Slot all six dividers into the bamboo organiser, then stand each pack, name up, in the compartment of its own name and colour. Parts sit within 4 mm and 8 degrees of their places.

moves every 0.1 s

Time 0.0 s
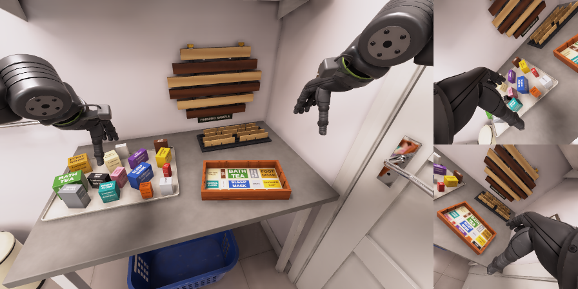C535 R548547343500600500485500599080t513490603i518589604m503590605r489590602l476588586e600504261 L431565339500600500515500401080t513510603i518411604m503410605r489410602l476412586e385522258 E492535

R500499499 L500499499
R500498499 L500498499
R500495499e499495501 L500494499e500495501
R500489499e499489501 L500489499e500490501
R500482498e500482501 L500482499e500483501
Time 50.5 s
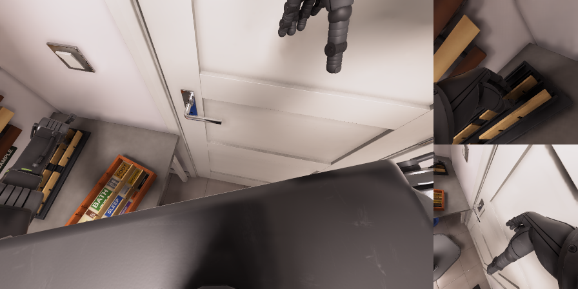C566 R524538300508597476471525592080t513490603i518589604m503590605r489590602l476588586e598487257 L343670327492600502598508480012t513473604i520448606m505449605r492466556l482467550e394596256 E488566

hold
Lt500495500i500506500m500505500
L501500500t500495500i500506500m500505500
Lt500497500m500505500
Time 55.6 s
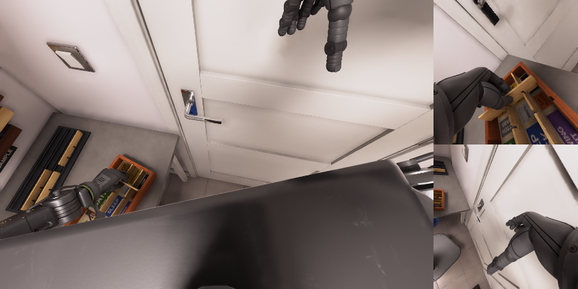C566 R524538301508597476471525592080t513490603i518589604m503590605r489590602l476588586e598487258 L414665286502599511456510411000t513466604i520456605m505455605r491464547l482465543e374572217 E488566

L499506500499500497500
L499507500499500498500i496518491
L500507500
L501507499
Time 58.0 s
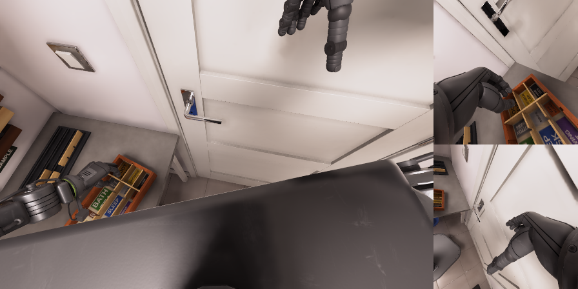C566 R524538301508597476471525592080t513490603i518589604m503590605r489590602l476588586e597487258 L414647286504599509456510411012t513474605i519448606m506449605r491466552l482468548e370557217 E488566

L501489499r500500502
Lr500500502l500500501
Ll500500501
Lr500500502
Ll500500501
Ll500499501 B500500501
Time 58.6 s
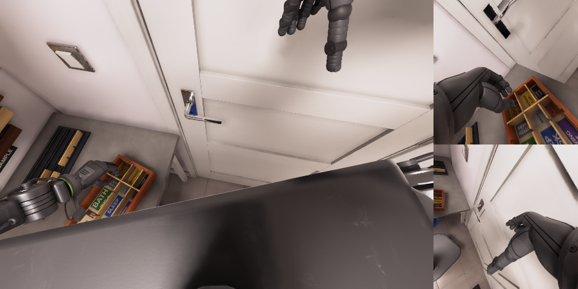C566 R524538301508597476471525592080t513490603i518589604m503590605r489590602l476588586e597487258 L414646286504599509456510411012t513474605i520448605m506449605r491466555l482468549e369554217 E488566

B499500506
B499499517
B498499531
B497499543
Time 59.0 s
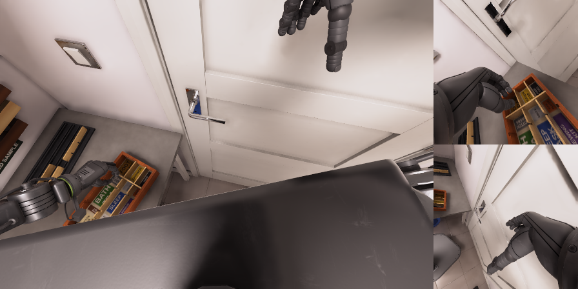C566 R524538301508597476471525592080t513490603i518589604m503590605r489590602l476588586e597487259 L414646286504599509456510411012t513474605i520448605m506449605r491466556l482467550e369554215 E488566

B495499554
B495498563
B494497571
B494497576
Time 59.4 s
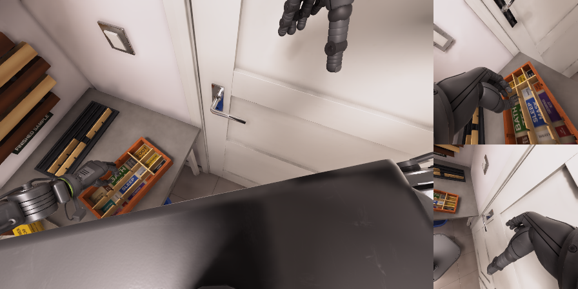C566 R524538300508597477471525592080t513490603i518589604m503590605r489590602l476588586e597487260 L414646286504599509456510411012t513474605i520448605m506449605r491466556l482467550e370554213 E488566

B493497580
B493497581
B494497580
B494497577
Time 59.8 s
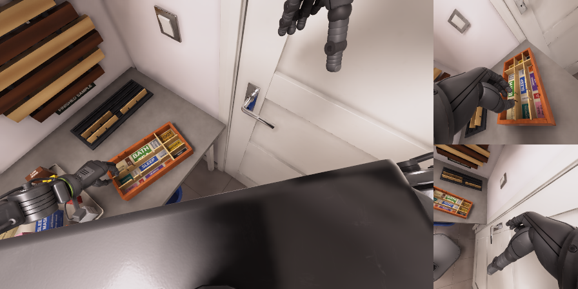C566 R524538301508597476471525592080t513490603i518589604m503590605r489590602l476588586e597487260 L414646286504599509456510411012t513474605i520448605m506449605r491466556l482467550e370554213 E488566

B494498571
B495498564
B496498555
B496498545
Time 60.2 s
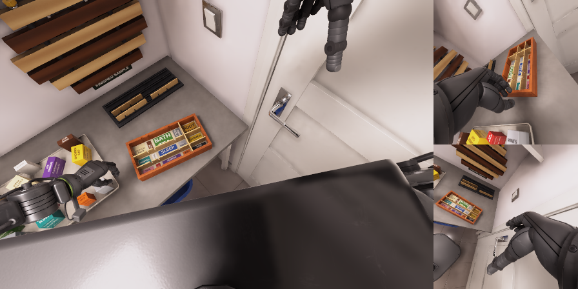C566 R524538301508597477471525592080t513490603i518589604m503590605r489590602l476588586e598487258 L414646286504599510456511411012t513474605i520448605m506449605r491466556l482467550e369554217 E488566

L501499500 B497499532
B499499519
B500500509
B500504509
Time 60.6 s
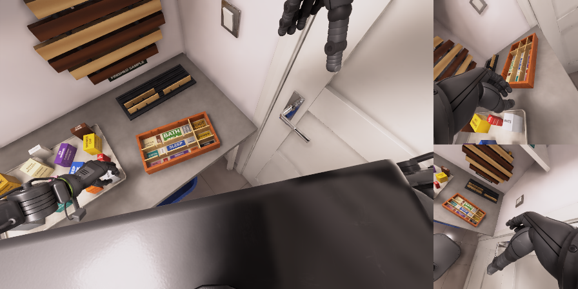C566 R524538301508597477471525593080t513490603i518589604m503590605r489590602l476588586e597487258 L414646286504599510456511411012t513474605i520448605m506449605r491466556l482467550e369554217 E488566

B501509519
B502515534
B502520547
B502526557
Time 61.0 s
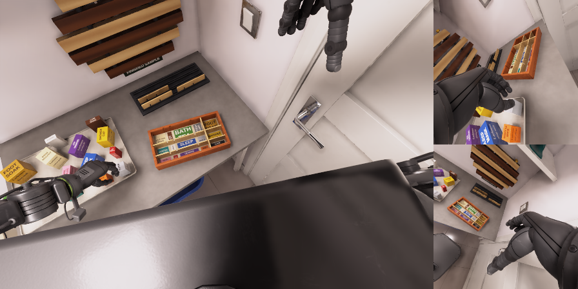C566 R524538301507597476471525592080t513490603i518589604m503590605r489590602l476588586e596487258 L414645286504599509456510411012t513474605i520448605m506449605r491466556l482467550e368554217 E488566

B503529565
B503532573
B503534578
B503535580
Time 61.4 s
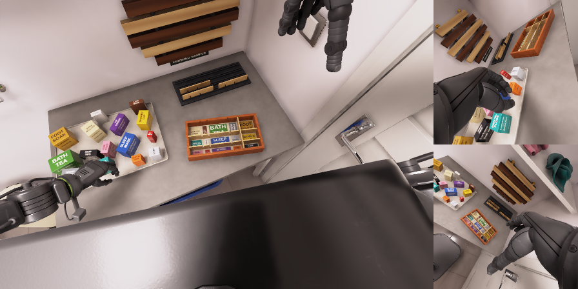C566 R524538300507597476471525592080t513490603i518589604m503590605r489590602l476588586e597487257 L414646286504599509456510411012t513474605i520448605m506449605r491466556l482467550e369554216 E488566

B503535580
B503534578
B503533574
B502529567
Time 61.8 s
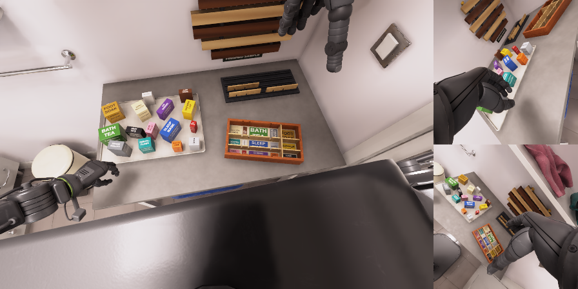C566 R524538300508597476471525592080t513490603i518589604m503590605r489590602l476588586e595487260 L414646286505599509456510411012t513474605i520448605m506449605r491466556l482467550e368554213 E488566

B502525558
B502521547
B502516535
B501510523
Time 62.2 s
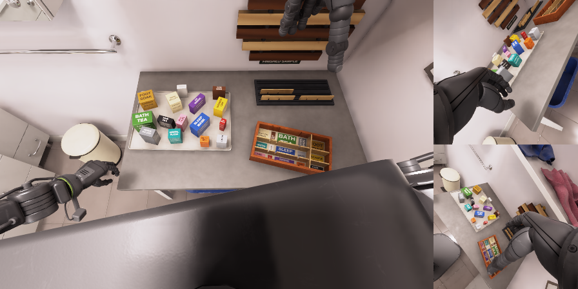C566 R525538301508597477471525592080t513490603i518589604m503590605r489590602l476588586e599487258 L415646286505599510456511411012t513474605i520448605m506449605r491466556l482467550e370554217 E488566

hold
hold
hold
hold
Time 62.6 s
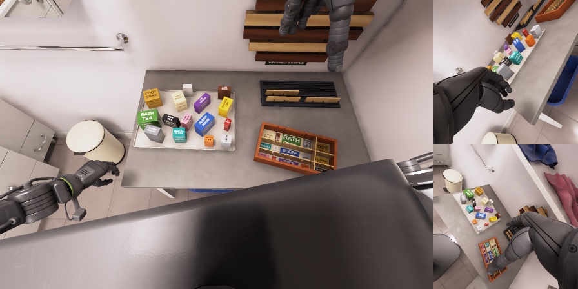C566 R525538301507597476471525592080t513490603i518589604m503590605r489590602l476588586e598487258 L414645286504599509456510411012t513474605i520448605m506449605r491466556l482467550e369554217 E488566

hold
hold
hold
Ri501500500r500493501l500499501
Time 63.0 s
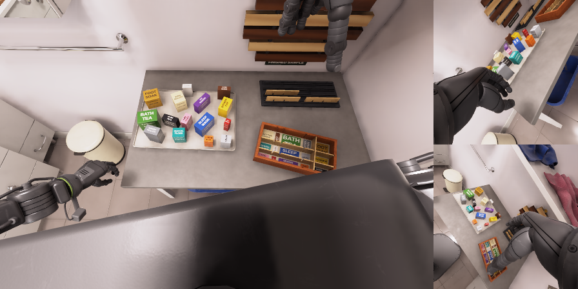C566 R524538301508597476471525592080t513490603i518589604m503590605r489590602l476588586e598487258 L414646286504599509456510411012t513474605i520448605m506449605r491466556l482467550e370554217 E488566

Rm501500500r500468497l501483506
Ri502500500m502500500r501447475l505456499
Rr502455458l506448476
Rr501478462l504466460
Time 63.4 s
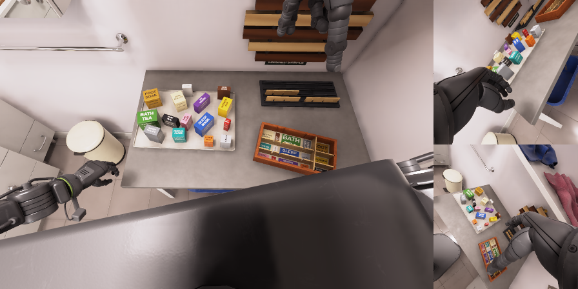C566 R524538301508597476471525592080t513490603i520589604m505590605r491537579l481544584e597487258 L414645286504599509456510411012t513474605i520448605m506449605r491466556l482467550e369554217 E488566

Rl501490468
Rl500501485
Rr501500498l500500496
R505502501t500505501i500492501m500494500r500500496l500500498
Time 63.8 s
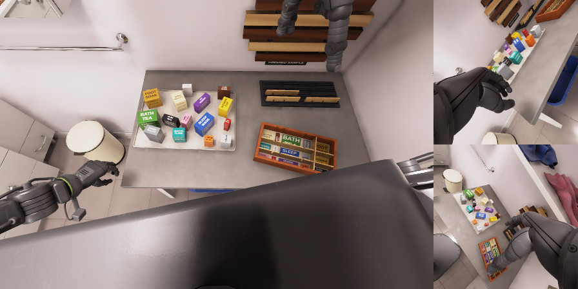C566 R524538301508597476471525592080t513489603i520589604m505590605r491533559l482533551e598487258 L414646286504599509456510411012t513474605i520448605m506449605r491466556l482467550e369554217 E488566

R512506505t500511501i500486501m500489500
R523513513501501500500t500512501i500487500m500488500
R537522521501502500500t500512500i500489500m500488500
R549529529501503501500t500512500i500488500m500488500e531533500
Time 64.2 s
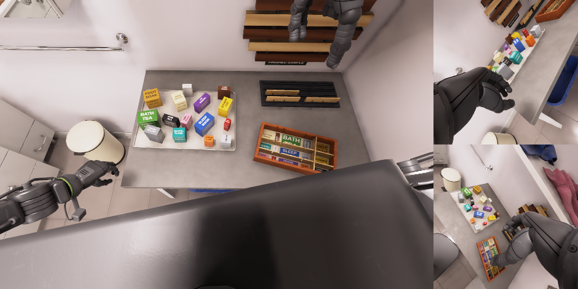C566 R528540303507597477471524593063t513501605i520575605m505578605r491533556l482533550e602491259 L414646286504599510456511411012t513474605i520448605m506449605r491466556l482467550e370554217 E488566

R558535535502504501500t500512500i500488500m500488500e532537495
R563538538502504500500t500512500i500488500m500488500e529536491
R565540539503504500500t500511500i500488500m500488500e529542493
R565541539503504499500t500510500i500492500m500488500e526543496
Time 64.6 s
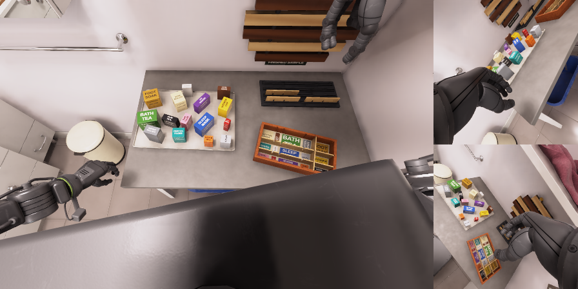C566 R548552316504597478475523594030t513517605i520558606m505561605r491533556l482533550e612503257 L414645286504599509456510411012t513474605i520448605m506449605r491466556l482467550e369554217 E488566

R564544540503504499500t500510500i500494500m500495500e523542498
R561547540503504499500t500504500m500495500e517534499
R559550540504504499500t500504500
R555554540504504499500t500503499i500497499m500497499
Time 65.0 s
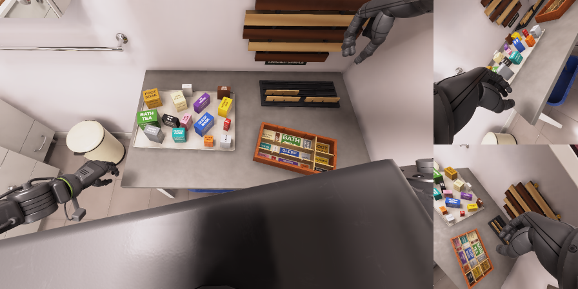C566 R566567329503598480479520596015t513525605i520552606m505553606r491533556l482533550e618516257 L414645286504599509456510411012t513474605i520448605m506449605r491466556l482467550e369554217 E488566

R552557540505505499500t501510497i499494498m500494498r500501498l501500498
R548561540506505500500t500501500i500501500m500499500r500501500l501500500
R544564539506505500500i500502501m500501501
R540566539507505500500r500500501
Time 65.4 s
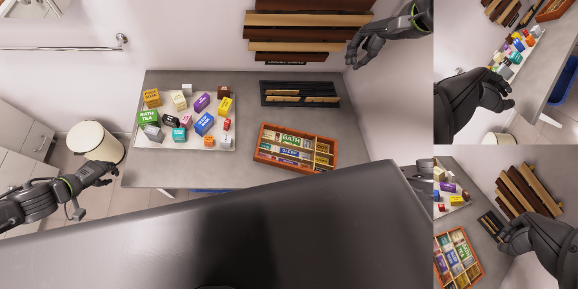C566 R582585342501599484484516597010t513528604i520551605m505551605r491534555l482533550e621524261 L414645286504599509456510411012t513474605i520448605m506449605r491466556l482467550e369554217 E488566

R537568538507506499500
R534570538508506499500
R533571538508506499500
R532571538508506500500
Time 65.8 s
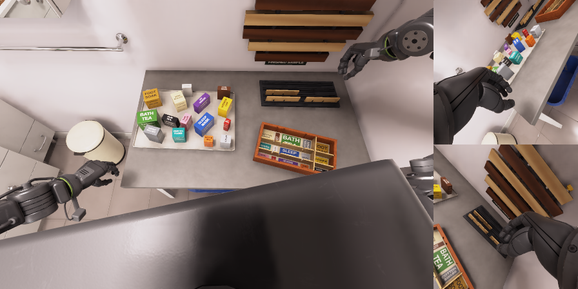C566 R592606355500600491489509599012t513527605i520552606m505552606r491534556l482533550e622539269 L414645286504599509456510411012t513474605i520448605m506449605r491466556l482467550e369554217 E488566

R532571537508506500500
R532571537508506500500
R532572537508506499500
R532572538508506499500
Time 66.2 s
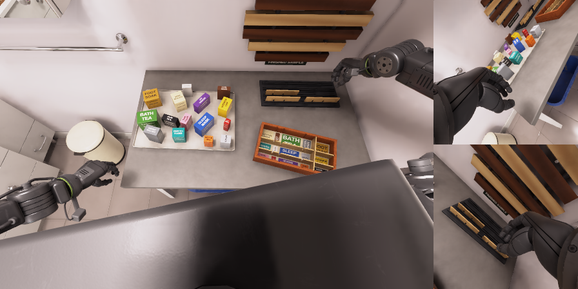C566 R602628367499600499495501600012t513527605i520552606m505552606r491534556l482533550e619560275 L414645286504599509456510411012t513474605i520448605m506449605r491466556l482467550e369554217 E488566

R532572538508506499500
R529570534507506499500
R523567528506505499500
R516559519
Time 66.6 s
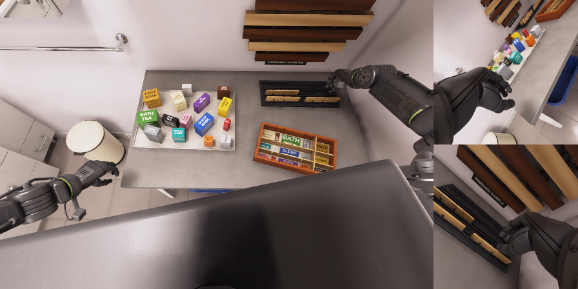C566 R611651379499600505501495600012t513527605i520552606m505552606r491534556l482533550e607580284 L414645286504599509456510411012t513474605i520448605m506449605r491466556l482467550e369554217 E488566

R509547510
R505532504
hold
hold
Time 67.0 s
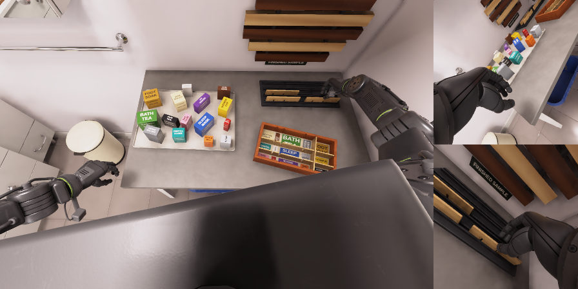C566 R614662381499600507502493600012t513527605i520552606m505552606r491534556l482533550e596588291 L414645286504599509456510411012t513474605i520448605m506449605r491466556l482467550e369554216 E488566

R500502499
hold
R500500499
hold
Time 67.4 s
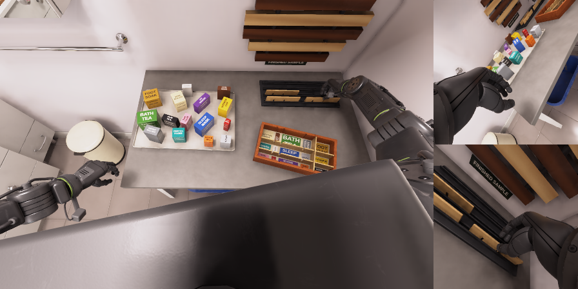C566 R614664382500600508502492600012t513527605i520552606m505552606r491534556l482533550e596588292 L414645286504599509456510411012t513474605i520448605m506449605r491466556l482467550e369554217 E488566

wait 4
R500498498
hold
hold
R499499499
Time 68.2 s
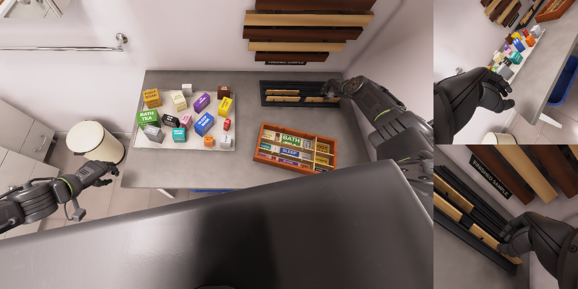C566 R614664381500600508502492600012t513527605i520552606m505552606r491534556l482533550e596588291 L414645286504599509456510411012t513474605i520448605m506449605r491466556l482467550e369554217 E488566

R499499499
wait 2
R498501500
R497504500
R497509501501500500500
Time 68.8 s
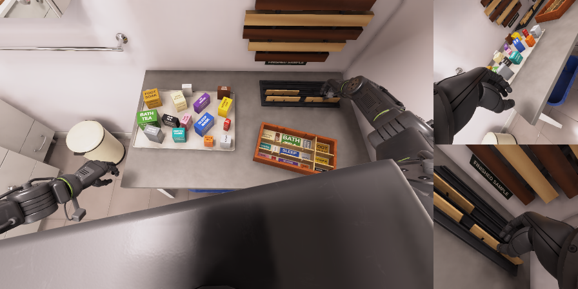C566 R613664382500600508502492600012t513527605i520552606m505552606r491534556l482533550e595588292 L414645286504599509456510411012t513474605i520448605m506449605r491466556l482467550e369554217 E488566

R498513500
R498514499
R499511499
hold
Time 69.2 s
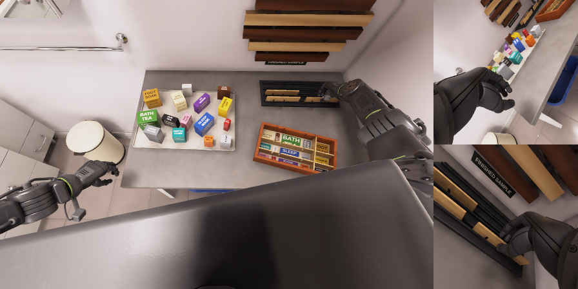C566 R613668382500600508502492600012t513527605i520552606m505552606r491534556l482533550e591590295 L414645286504599509456510411012t513474605i520448605m506449605r491466556l482467550e369554217 E488566

hold
R500501498
hold
hold
hold
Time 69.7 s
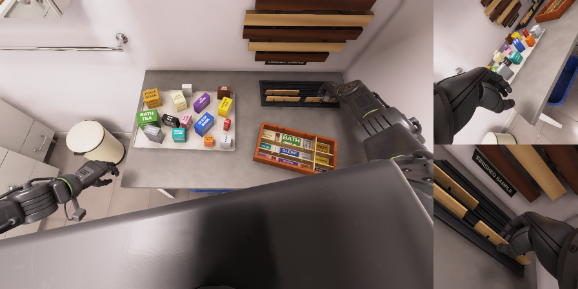C566 R613669382500600508502492600012t513527605i520552606m505552606r491534556l482533550e590591296 L414645286504599509456510411012t513474605i520448605m506449605r491466556l482467550e369554217 E488566

Rt500503500i500496500m500497500
R500500499t500505500i500494500m500494500
Rt500505500i500494500
Rt500505500i500494500m500494500
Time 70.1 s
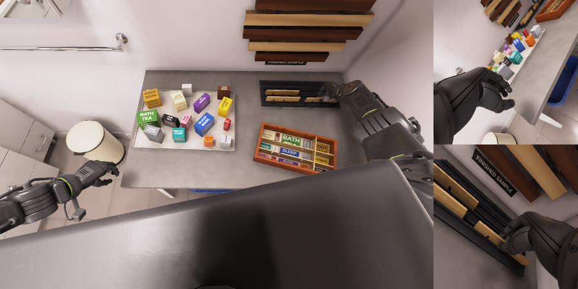C566 R613669382500600508502492600003t513531605i520546606m505547606r491534556l482533550e589591296 L414645286504599509456510411012t513474605i520448605m506449605r491466556l482467550e369554217 E488566

Rt500505500i500495500m500495500
Rt500506498i499496498m500497498
Rt502519491i497491495m499492494r500500498l500500498
R500498499t504529484i496486492m499487491
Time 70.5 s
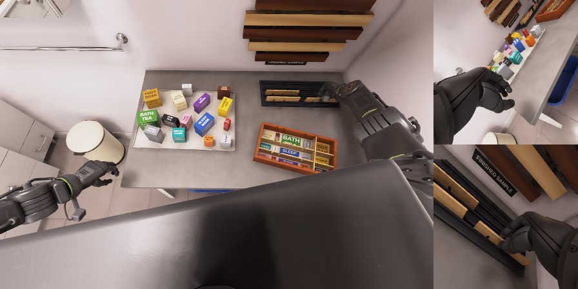C566 R613669382500600508502492600000t513533604i519545605m505545605r491534555l482533549e589591296 L414645286504599509456510411012t513474605i520448605m506449605r491466556l482467550e369554217 E488566

R500492499t504530483i496484492m499486491r500500497
R500482498l501500498
R498469495500498499500r500500498
R495459488500494499500r500500498l501500498
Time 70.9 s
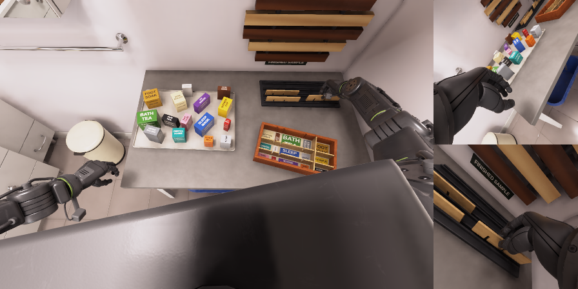C566 R613665382500600508502492600000t513534604i522544605m504545605r492534552l483533547e594589292 L414645286504599509456510411012t513474605i520448605m506449605r491466556l482467550e369554216 E488566

R488461473501486500500r500500498l500500498
R480468458501477500500e549467456
R471480442501468500500t504529484r500500498l500500498e544467453
R466489431501461499500
